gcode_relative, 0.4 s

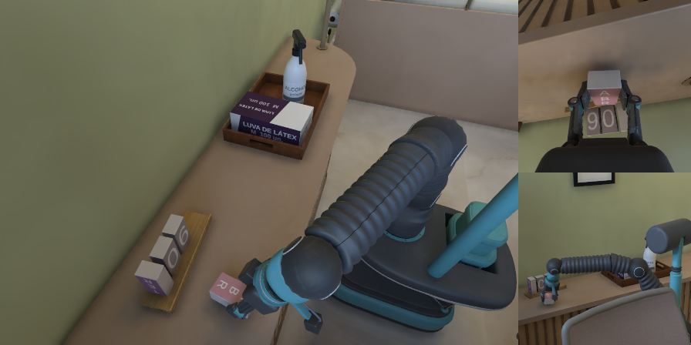R 429 563 40, 46 3 -89, 12 99 10, 45. Camera 322 730 611, 25 -62 -74, -93 -36 -1

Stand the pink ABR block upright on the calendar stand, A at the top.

G91 G1 X39.0 Y-57.2 Z47.0 A23.4 B18.3 C-13.3 S35.4
